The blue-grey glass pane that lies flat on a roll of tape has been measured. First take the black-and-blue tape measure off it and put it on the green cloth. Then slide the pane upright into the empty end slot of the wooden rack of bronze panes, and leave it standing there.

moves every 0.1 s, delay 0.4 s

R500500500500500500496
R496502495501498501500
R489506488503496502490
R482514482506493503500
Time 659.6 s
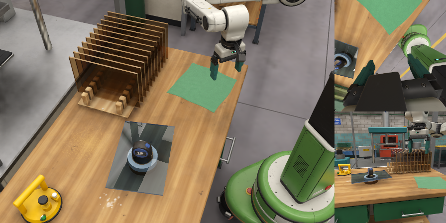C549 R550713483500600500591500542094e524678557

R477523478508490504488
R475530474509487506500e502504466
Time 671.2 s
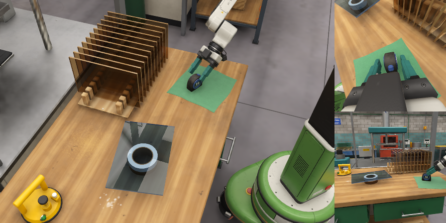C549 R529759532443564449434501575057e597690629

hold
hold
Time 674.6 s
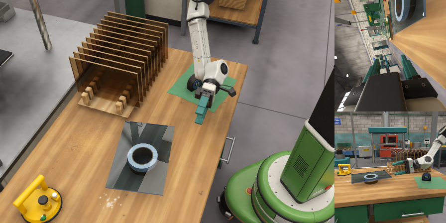C549 R524742451461519410505598519060e534682572

R485504482497514499500e502500459
R488503485497513500500e504500462
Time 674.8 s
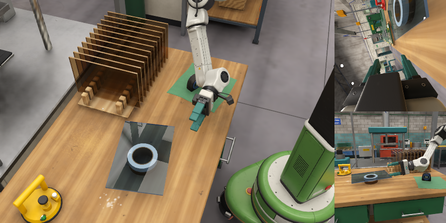C549 R519744445452518414512598514060e532682562

R490502487498512501500e506501466
R492501489498511501500e506501470
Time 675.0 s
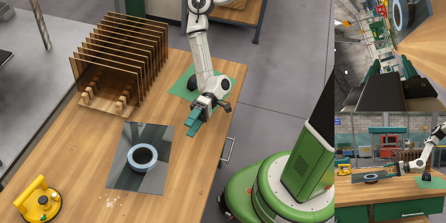C549 R515745440444517419515598510060e531682552

R494500491498510501500e506501473
R496499493499508502500e506500477
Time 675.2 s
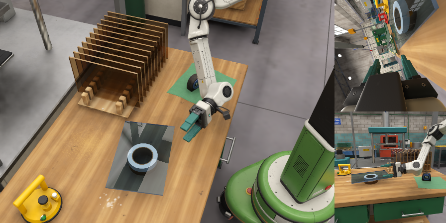C549 R512746436436515425516598506060e531682543

R497498494499507502500e506500481
R498499495499506501500e505500486
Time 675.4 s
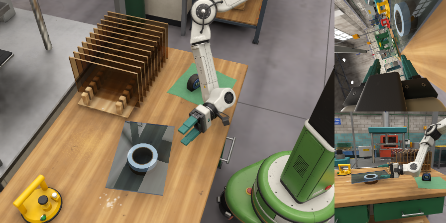C549 R509746434430514430516599503060e532682535

R499500497499504501500e504501489
R499499498
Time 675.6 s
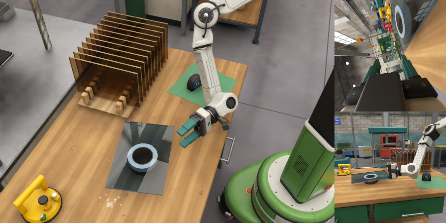C549 R508746432425512435515599500060e533682529

hold
hold
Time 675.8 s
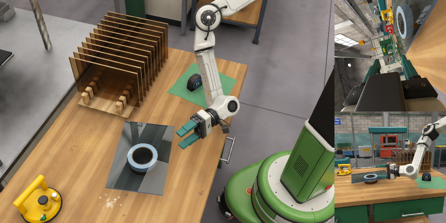C549 R508746431422510439514599499060e534682525

hold
hold
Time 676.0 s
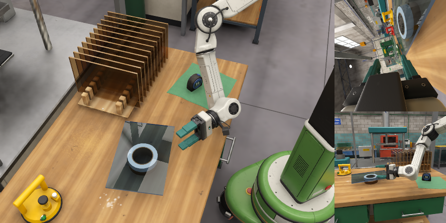C549 R507746430420509440513599498060e535682523

R501500500
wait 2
R500502500
R500512500e507516504
R499523499e513529508
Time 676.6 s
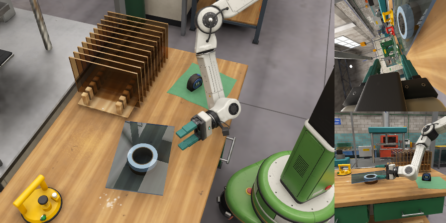C549 R507746430420509441513599498060e535682522

R496526499e515530506
R494523497e515526503
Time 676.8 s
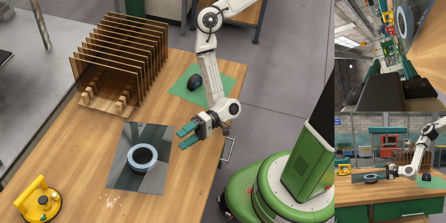C549 R507746430420509441513599498060e535682522

R490516493e514521499
R485511488500500500495e513516496
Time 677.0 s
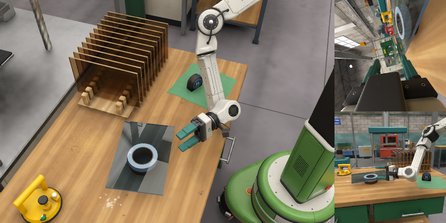C549 R507749430420509441513599498060e537685523

R479506484e513514492
R477503482500500500492e514513490
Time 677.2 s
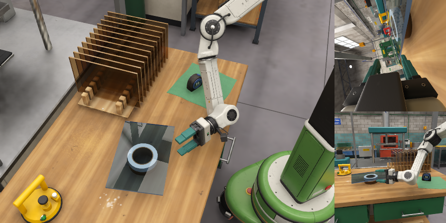C549 R506755429420509441513599498060e540692524

R478502483e514510488
R482502486e513507487
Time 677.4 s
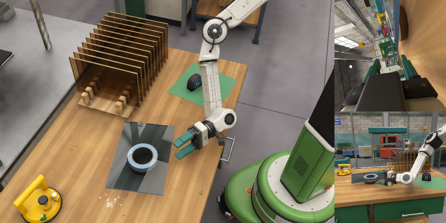C549 R504758427420509441513599498060e543696524

R486502489
R489501491
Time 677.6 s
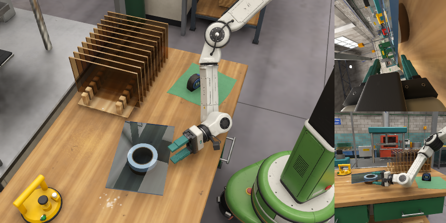C549 R499759424420509441513599498057e546700522

R494500494
R498499498500500500497
